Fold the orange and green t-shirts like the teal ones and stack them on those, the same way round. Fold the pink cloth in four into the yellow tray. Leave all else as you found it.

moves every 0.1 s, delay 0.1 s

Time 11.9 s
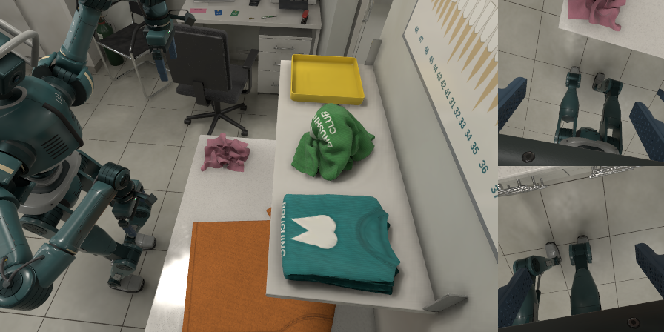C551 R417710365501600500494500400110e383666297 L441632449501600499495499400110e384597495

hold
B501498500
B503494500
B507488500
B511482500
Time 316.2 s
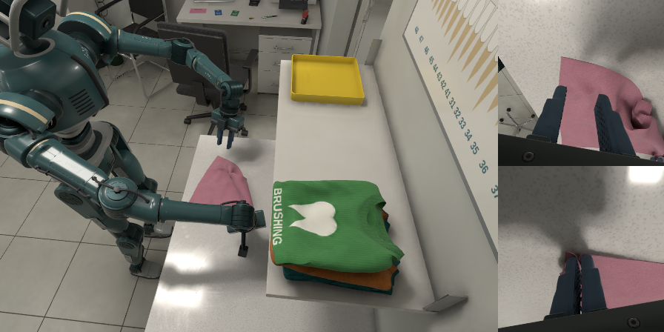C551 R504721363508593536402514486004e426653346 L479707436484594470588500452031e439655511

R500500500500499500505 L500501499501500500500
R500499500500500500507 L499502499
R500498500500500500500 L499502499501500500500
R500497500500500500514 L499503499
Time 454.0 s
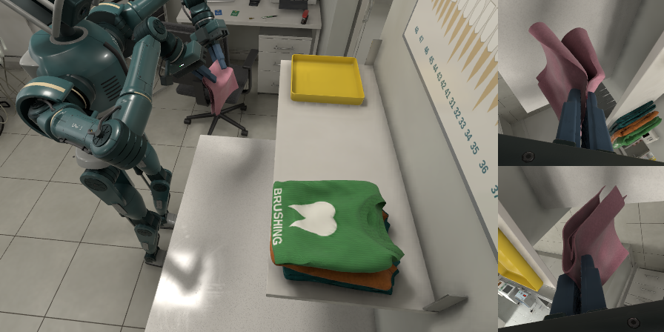C551 R478631437562575522422559518004e437611353 L482632452538569439578440481004e440607557

R530458508497494486500 L527455509497494487500
R531463506497494486500 L528461507497494487500
R533470505498496487500 L529469505498495487500
R535475503499498488500 L532475504498497488500
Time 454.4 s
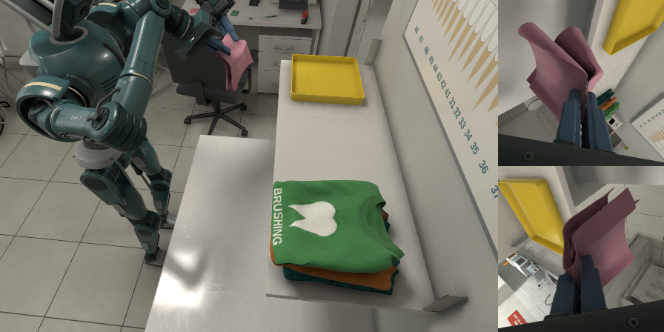C551 R490612441573564524433574509004e438605358 L493613456555558440567426490004e438602557

R540479502499499489500 L538479503498499489500
R544481501499499490500 L544481502498500490500
R548484500499499490500 L548482501499499490500
R549485499499500490500e507500513 L550485500499499491500e512500482
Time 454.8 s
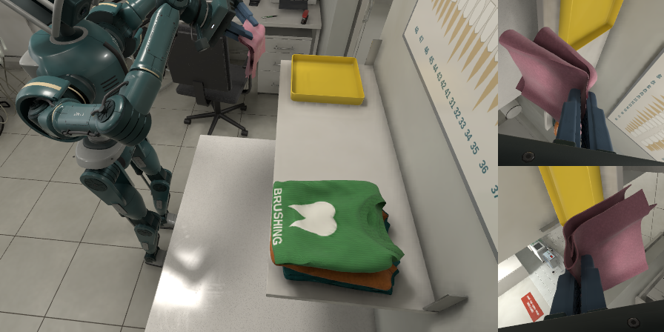C551 R506603442582552525445583506004e440604362 L508603458565547440555416494004e440602554

R549487499499500490500 L549487499499499491500
R547489499499499490500 L548490499499500490500
R545494499499499491500 L545493499499500490500
R543497498499500491500 L543496499499499491500
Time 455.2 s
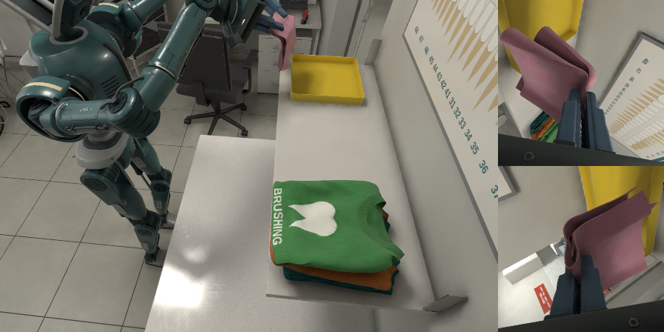C551 R526597442588541525457590504004e444605368 L529597457571537440543410495004e446603546

R539500498500500491500 L539499498499499492500
R536502498500500492500 L536503498499500492500
R534505498500500492500 L534505498499500493500
R533508498499500493500 L533507498499500493500
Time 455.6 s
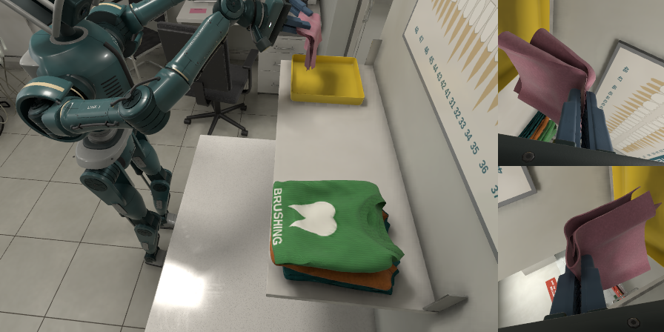C551 R543596442592531525468595503004e447608374 L546597457575528440532405496004e452608537

R531510498499500493500 L531508497499500493500
R528510498500500494500 L528509497499500494500
R526510498500500494500 L525509498499500494500
R524511498500500495500 L523510499499500494500
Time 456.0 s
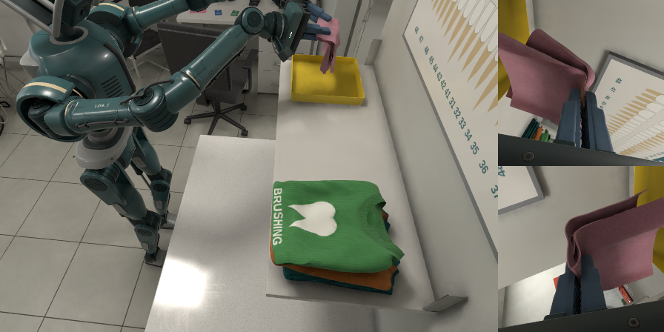C551 R556600441594522525477597502004e450613381 L559600456577520440524403497004e457613528

R521511499499500495500 L522510499499500495500
R519510499500500496500 L520509498500500496500
R516508498500500496500 L516508498500500496500
R513507498500500497500 L513507498
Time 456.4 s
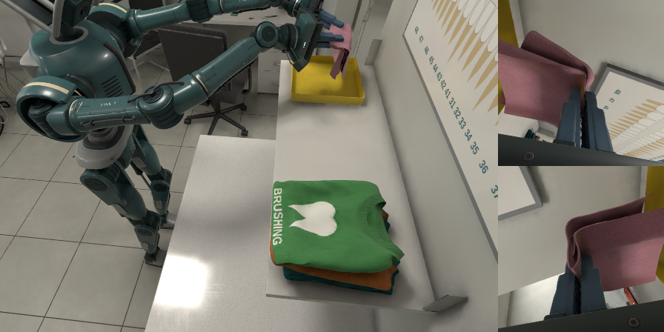C551 R565604441596516525483599501004e452616387 L568604456579514440517401498004e460619519

R508505499 L508504500500500498500
R503502500500501499500
hold
hold
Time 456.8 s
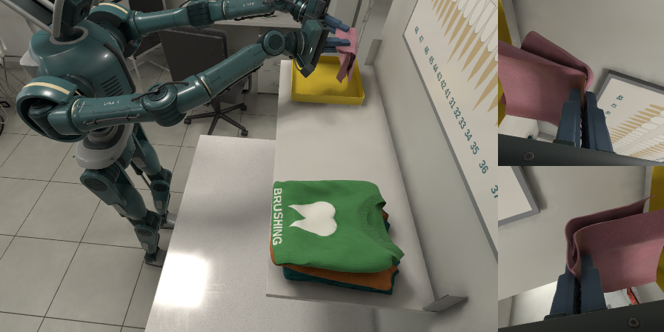C551 R569607440596513525486599501004e452618390 L572606455579512440514401498004e460621513

hold
hold
L500500500
hold
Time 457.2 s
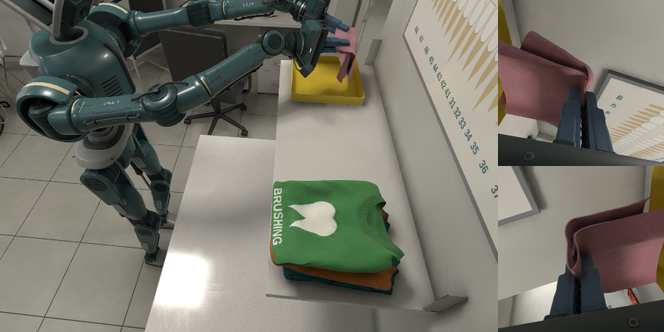C551 R569607440596513524486599502004e452618390 L572606455579512440514401498004e460621513

hold
hold
hold
hold
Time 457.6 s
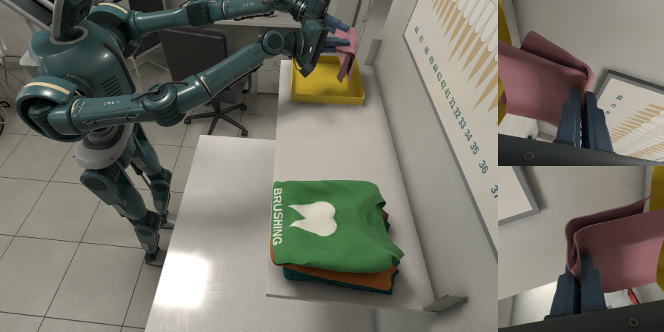C551 R569606440596513524486599502004e452618390 L572606455579512440514401498004e460621513

R508509500500499497500 L508508500499499497500
R515517500499498495500 L515516499499499495500
R515521500 L513521498500499498500
R507516499500499501500 L505517499500499502500
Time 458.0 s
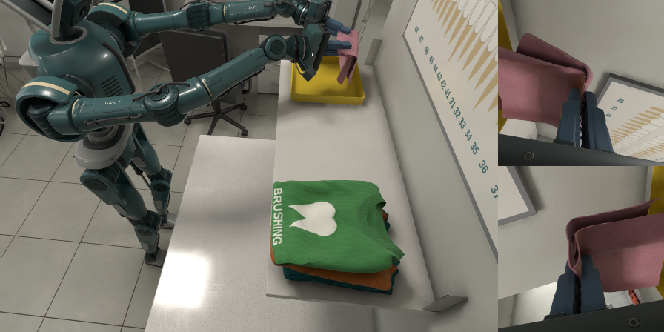C551 R570608440596511525488599501004e453620393 L573608456580510440511401499004e461623509

R496511500501500507500 L496511502501499507500
R490509501502500512500 L490509502501499511500
R488509501502500514500 L488510501502499514500
R487510502502500514500 L487512502502500515500
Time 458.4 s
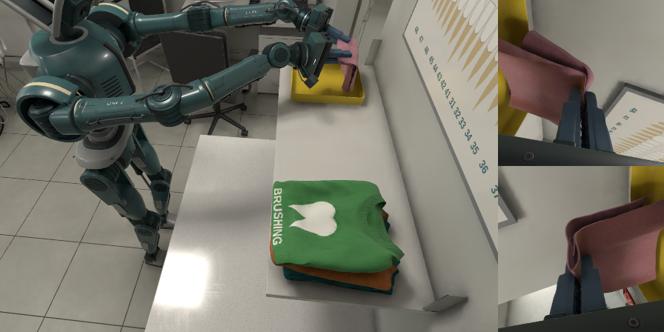C551 R572615440595515526484599501004e453621393 L575614456580515441517401498004e461623510

R486510502502500515500 L486511502502500515500
R486510502502500516500 L485511503502500515500
R485511502502499516500 L485512503502500515500
R486512502502499516500 L485512502503500516500
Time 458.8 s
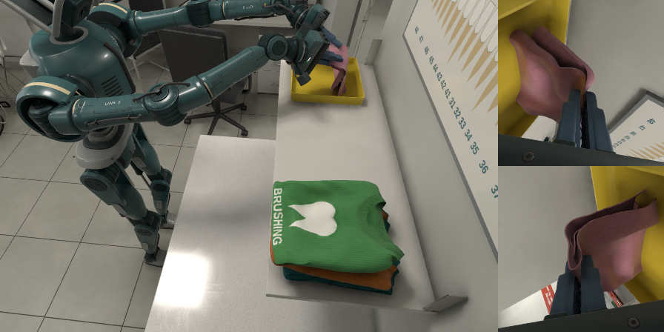C551 R566619441589537527461592505004e453619392 L568619456574534442540408496004e460620515

R486512501503500515500 L486511501503500516500
R486511501503500515500 L486511500503499515500
R486512501503499515500 L486512501503499515500
R487512502503499515500 L485512501503500515500
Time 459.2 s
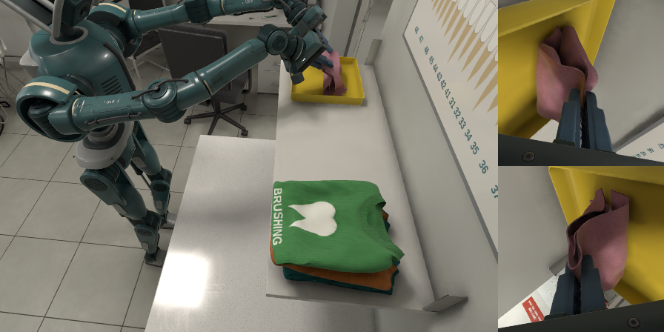C551 R561624441581552528444583507004e452617393 L563624457566550444557418493004e460617514

R487514502503499514500 L486513501503500514500
R487514501503499513500 L486513501504499513500
R486516501503499513500 L486514501504499512500
R486516501504500512500 L486515501504500511500
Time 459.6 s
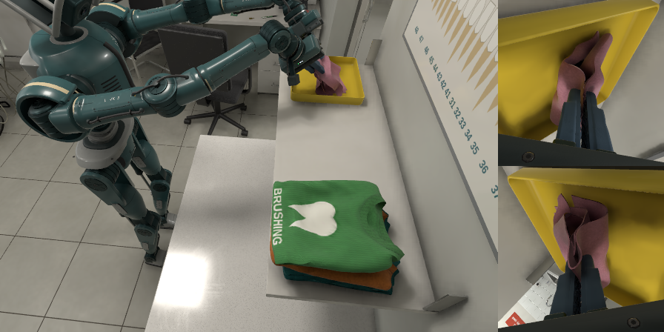C551 R555630442566567532427567510004e452616396 L557630457553566447574433490004e459614509

R487516501504500511500 L487515502503500510500
R490515500503500509500 L489513501503499509500
R493509500 L493508500502500506500
R497503500500500502500 L497503500
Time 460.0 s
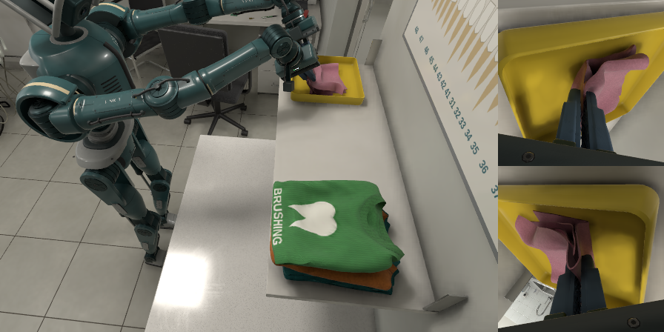C551 R550636442556575536418556512004e452617396 L552635457544575450582444488004e459614508

hold
hold
hold
hold
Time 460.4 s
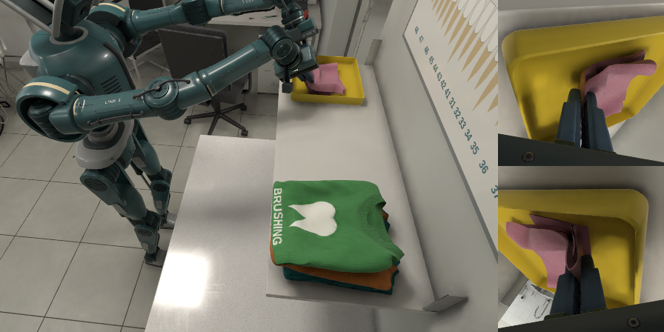C551 R549637442554576536416553513004e452618395 L551636457541577451584447487004e459614506

hold
hold
Le498496502
hold
Le497492501
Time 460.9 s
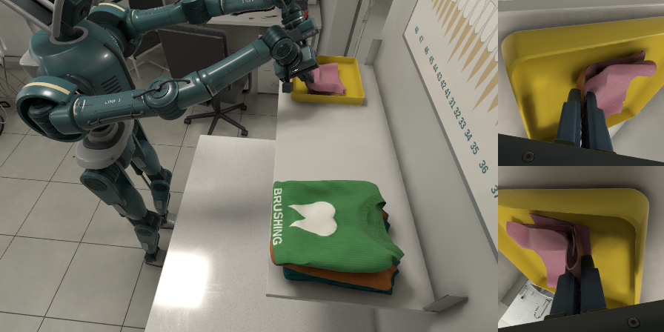C551 R549637442554576536416553513004e452618395 L551637457541577451584447487004e459614507

hold
Le497493499
hold
Le498493498
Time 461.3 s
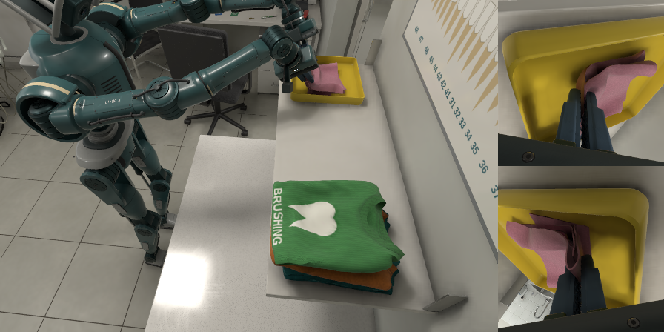C551 R549637442554576536416553513004e452618395 L551636457541577451584447487004e458611507

hold
R502495500499500498500 L502495500499500498500e498492500
R504488499498500496500 L504489499498500495500e499493505
R507481500497500493500 L507482500497500492500e499492508
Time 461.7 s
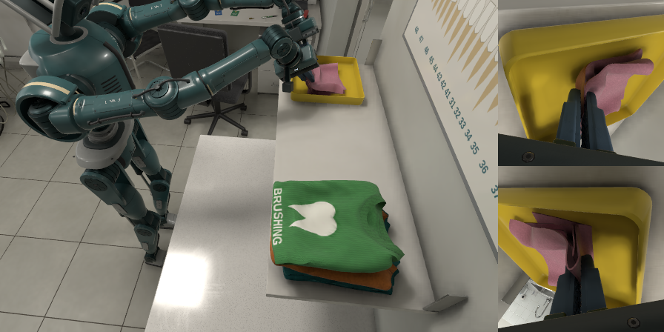C551 R550636442555575536417555512004e452617395 L551635457543576451583445488004e458609506

R508478500497500490500 L509479500496500491500e498493508
R510478499497501488500 L511479500496501489500
R512478497497501487500 L512479498496501487500
R513479499496501486500 L514481498497501486500
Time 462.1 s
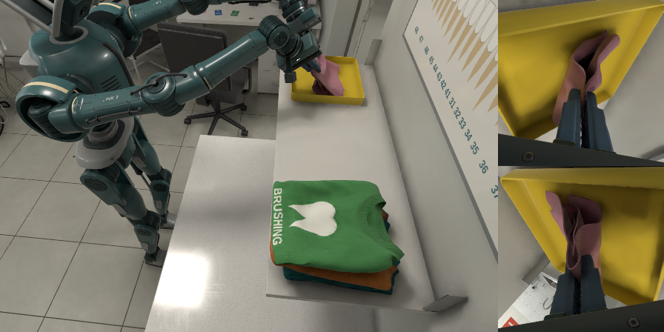C551 R553627442566568532426567510004e452615395 L555627457552566447574433490004e457606510

R514480500496501485500 L515481499497501485500
R515482499496501484500 L516482499496501484500
R516482497497501483500 L516482499496501483500
R516483498497501483500 L517483499497500483500
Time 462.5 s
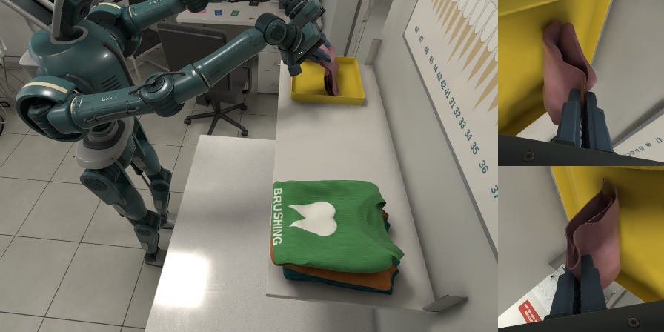C551 R559619441580554528443582507004e452614394 L561619457565550443557418493004e456605513

R516483498497501483500 L517482498497500483500
R516483499497500483500 L517482498497500483500
R516484498498500483500 L516483497498501483500
R516488498498500484500 L516486497498500484500
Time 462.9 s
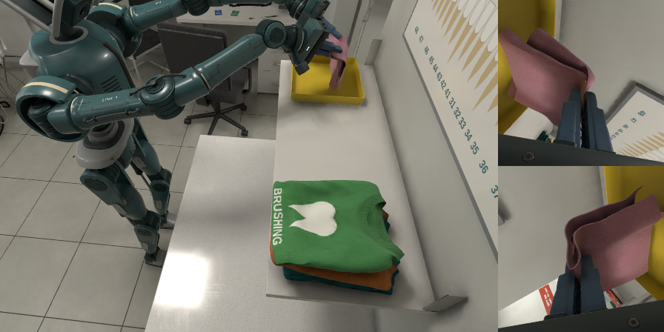C551 R566611441590534526464593503004e452614393 L568611456575531441536407496004e457608514

R515491498499500485500 L515490497498500485500
R513494499499500486500 L513493499498500486500
R511496499499500488500 L511494499498500487500
R510497499499500490500 L510493499499499489500
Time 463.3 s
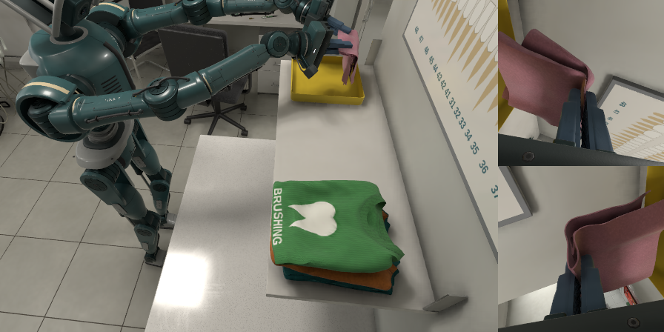C551 R571608440595515526484599502004e452617394 L574607455579514441516401499004e459614509

R509497499499500491500 L507497498499499491500e498507462
R506498499499500494500 L503502498e497505468
L501505500500500498500e498503485
L500499501
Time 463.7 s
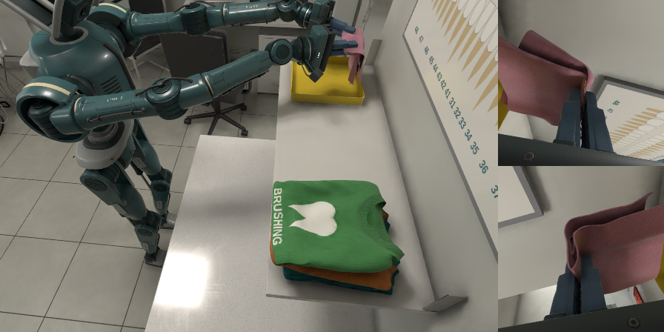C551 R574607440596505526494600500004e453619398 L577607455581505441506400500004e459618496

hold
hold
hold
hold
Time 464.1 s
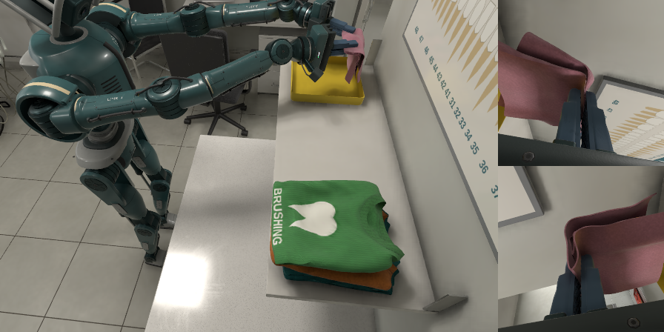C551 R574607440596505526494600500004e453619398 L576607455581505441505400500004e458618495

R500500500
R500500500500500499500
hold
hold
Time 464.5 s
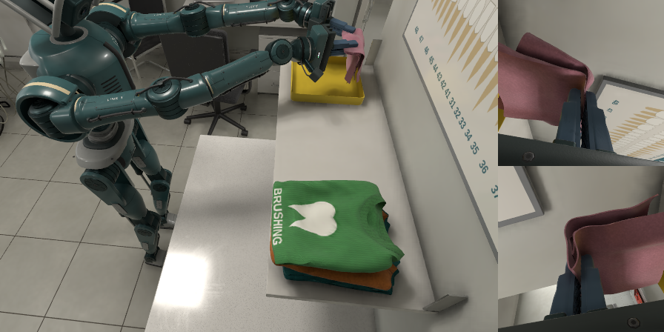C551 R574607440596505526495600500004e453619398 L576607455581505441505400500004e458618495

hold
hold
hold
hold
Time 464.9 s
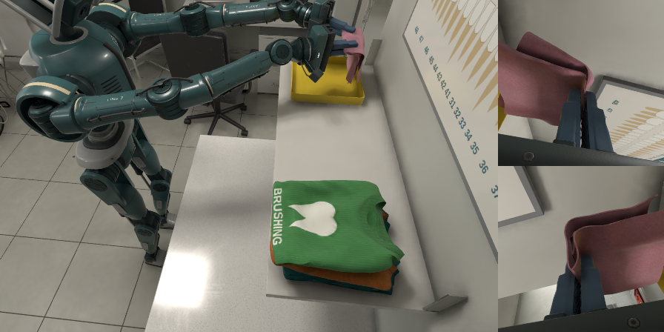C551 R574607440596505526495600500004e453620398 L576607455581505441505400500004e458618495

hold
hold
hold
hold
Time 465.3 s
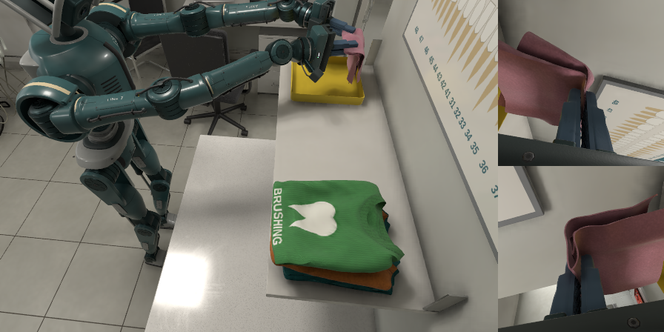C551 R574607440596505526495600500004e453620398 L576607455581505441505400500004e458618495

hold
hold
hold
hold
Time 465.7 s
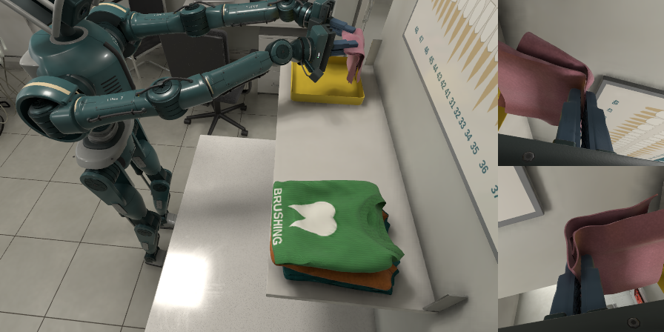C551 R574607440596505526495600500004e453620398 L576607455581505441505400500004e458618495

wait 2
L501499500
Le504502520
L500501501e504502524
L499504501
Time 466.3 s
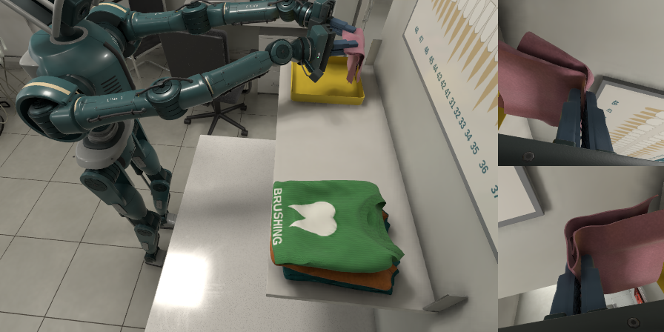C551 R574607440596505526495600500004e453619398 L577607455581505442505400500004e459618499

L498506500
L497507500
L497505500
hold
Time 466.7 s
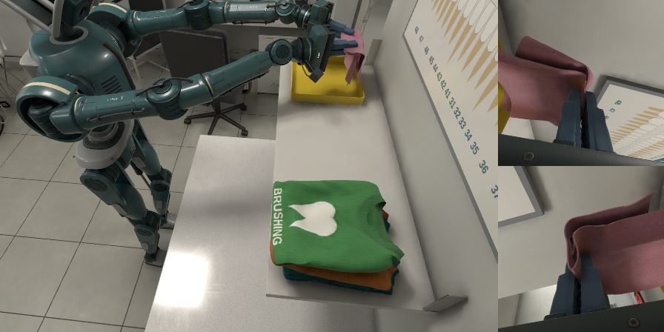C551 R574607440596505526495600500004e453620398 L576609455581505441505400500004e460619508

hold
hold
hold
R497505500 L500501499
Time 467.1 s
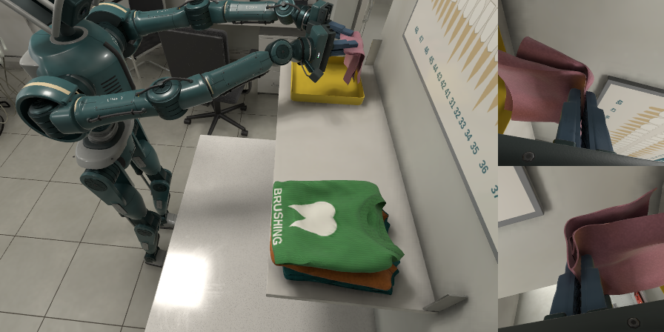C551 R574607440596505526495600500004e453620398 L576609455581505441505400500004e460620510

R495510500 L500502499
R496511499 L500504499
R498507500500499501500 L500504500501500501500
R499504501500499502500 L499504501501500502500
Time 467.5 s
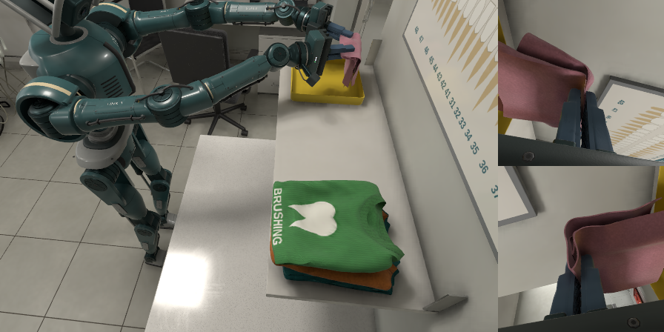C551 R573611440596505526495600501004e453622393 L576610455581505441506400500004e460620510

R497502501500500504500 L497501500500500504500
R488506501501500510500 L487505500501500509500
R477511501502500517500 L477512501502500516500
R470518502503500524500 L470522505503500525500
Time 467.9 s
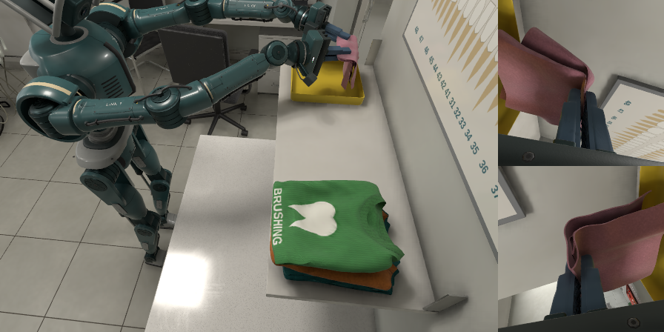C551 R570613440595515526484599502004e453621391 L572612455580513441515401498004e460617513

R469524504504500530500 L469527506504499531500
R472529504505499534500 L472528505505498534500
R475529504506498534500 L474529503506498534500
R478528503506498530500 L477527502506499530500
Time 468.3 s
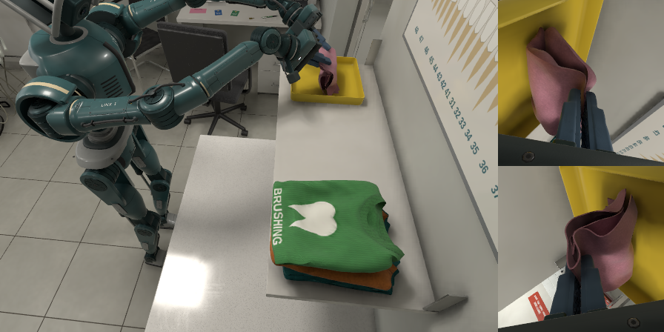C551 R559621441584546527450587506004e452617387 L561622456570544443550414494004e455604520

R480527502506499526500 L479525501506500525500
R483524502505499520500 L482523501506500520500
R486521502505499516500 L485520501505499516500
R490516501503499511500 L490515501503499511500
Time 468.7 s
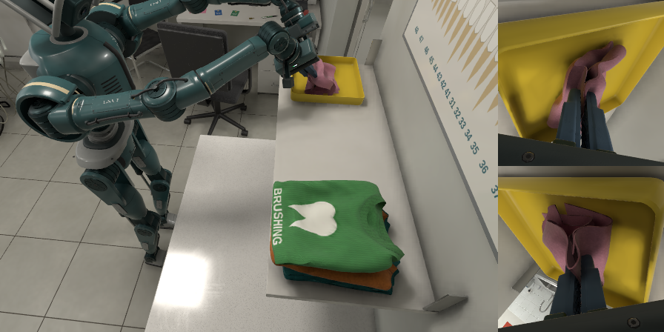C551 R550634442559573535420559511004e452616393 L552633457547573449580441488004e456605511

R494510501502500507500 L493510500502500507500
R497505500
L499501500
hold
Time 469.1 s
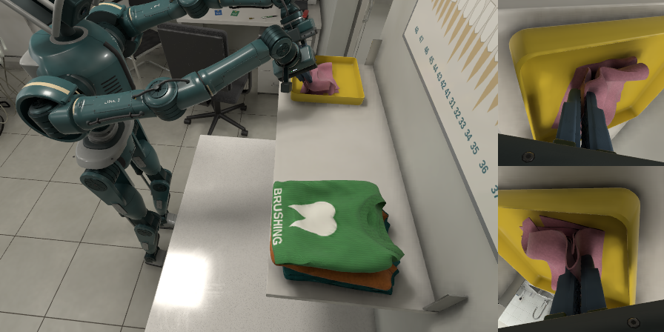C551 R548637442552577537415552513004e452617394 L550637457540577451585448487004e457607507

hold
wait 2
R500494500 L500495500
R499488500499500499500 L499489500499500499500
R498484500498500498500 L498484499498500498500
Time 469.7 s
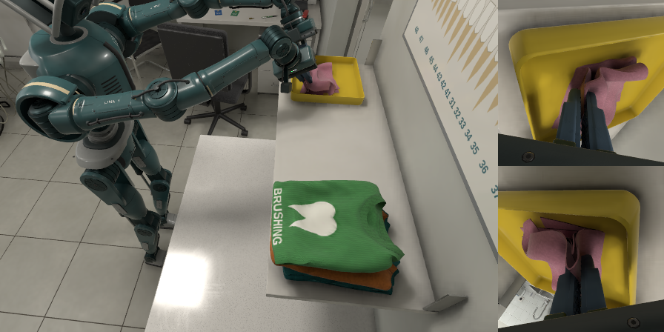C551 R548637442553577536415552513004e452617394 L550636457540577451584448487004e457607507

R498484499498500498500 L497482500498500497500
R498483499498500498500 L497482500498500497500
R497481500498500498500 L497481500498500497500e494486507
R495479501498500497500 L495479500498500497500
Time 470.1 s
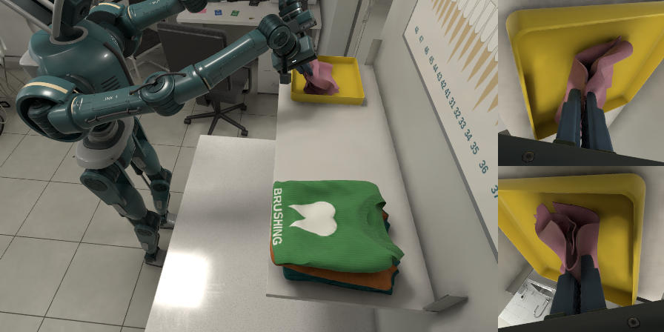C551 R547630442555576535417555511004e451613395 L549629457543575449582445489004e456603510

R493476501498501497500 L493476500498501497500
R491477500498501497500 L490479501497501497500
R489481501498500497500 L489485501497501497500
R486491501498500497500 L485494501498501497500
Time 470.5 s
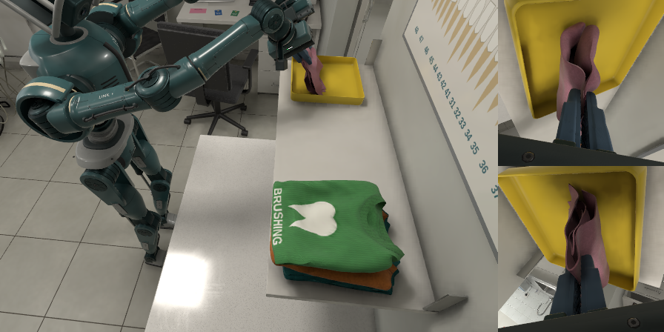C551 R544621442559575532420559510004e450609393 L546620457546571447580441490004e453597515

R482499501498500497500 L480503501499500498500
R477506501498500498500 L476509502499500498500
R474510502499500498500 L475511502499500498500
R474514502499500498500 L475512502499500498500
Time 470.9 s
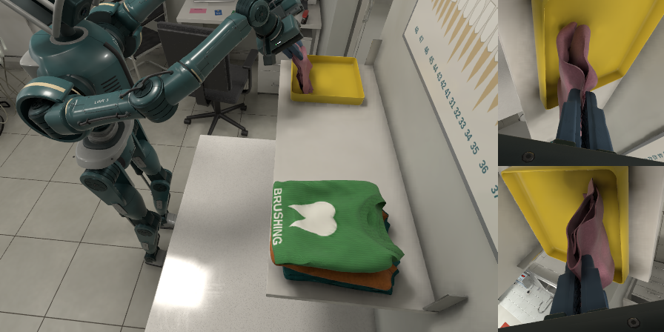C551 R539619442562573530422562509004e449609383 L539620457548568445578438491004e447591526

R475515502499500498500 L475514502499500498500
R474512502500499498500 L474511502499500498500
R472507502500499498500 L472505502499500498500
R470502502499500498500 L470500502499500497500
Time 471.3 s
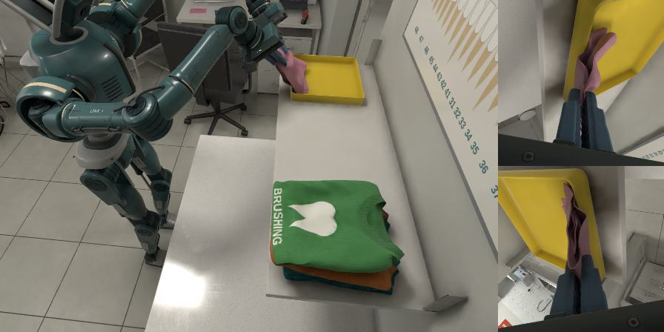C551 R528624443564571529425565508004e447612371 L529625458551566444576435492004e440586536

R469498502498501498500 L470497502499501497500e483492519
R475493502498501497500 L477492502499501496500e487497517
R484488502499500496500 L487485501499501495500e490497511
R491478501499500494500 L494475500500500494500
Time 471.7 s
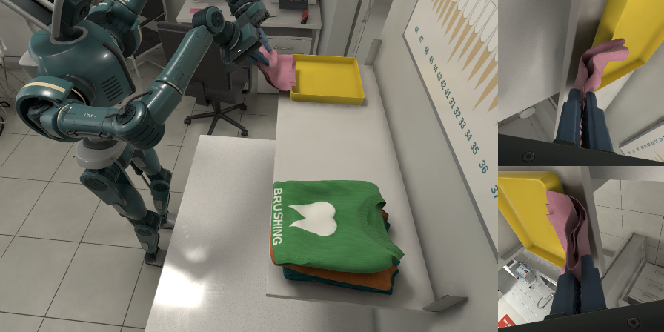C551 R515624444567569528427568508004e444611365 L517625459553562443572431493004e433583543

R495468500499500493500 L497466500500500493500
R498464500499500492500 L499465500499500493500
R502467501499500492500 L504468500499500492500
R512470500499500490500 L514471499499500491500
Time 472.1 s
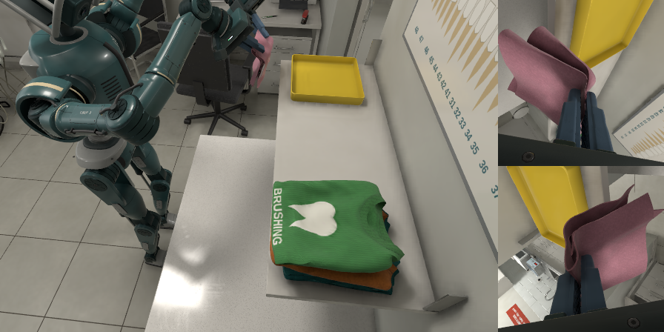C551 R512612444574562527434575507004e443606365 L514612459559556442565424493004e429579545

R520473498499500489500 L522474498499500490500
R527477497499499489500 L528479498499499490500
R531482497499499490500 L530483498499499490500
R531489498499500490500 L530490498499500490500
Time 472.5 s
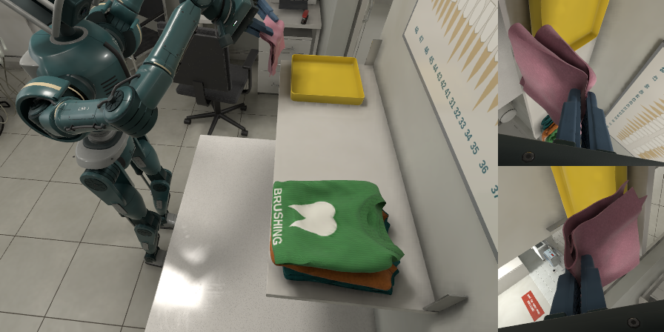C551 R519601444582551527446584505004e442603367 L522601459567547442554416494004e430579542

R530496498499500490500 L530496498499500490500
R530499498499500490500 L530500498499500491500
R530500497499500491500 L529500498499499491500
R530501497499500491500 L529501498499499491500
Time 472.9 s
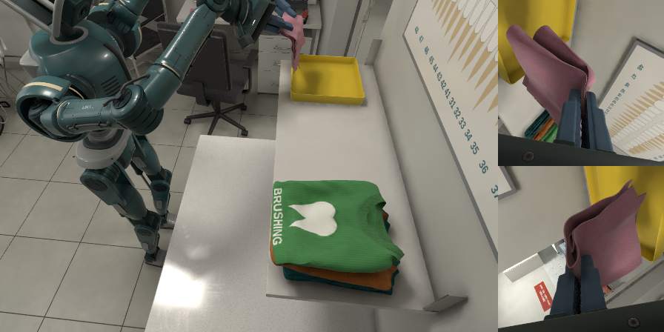C551 R532598443588540526457590504004e444605370 L534598458572537441542409495004e437584538

R529503497499499491500 L529501498499500491500
R528503498500499491500 L529502497499500492500
R528503498500500492500 L529502497499500492500
R527503498499500492500 L527502498499500492500
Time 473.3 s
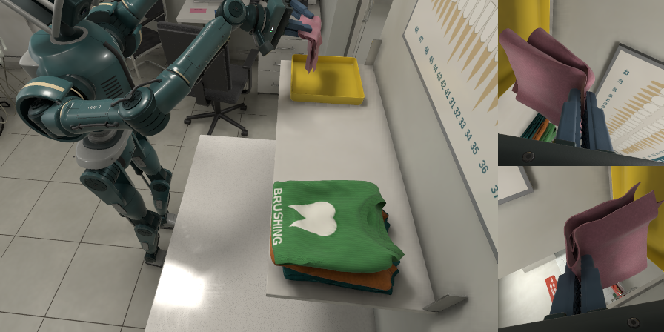C551 R544599442592529527469595503004e447609374 L547599457576527441531405497004e444590534

R525503498499500492500 L525503499499500492500
R524504498499500493500 L523504499499500493500
R523505498500500494500 L522505498499500494500
R522506497500500494500 L521505497500500494500
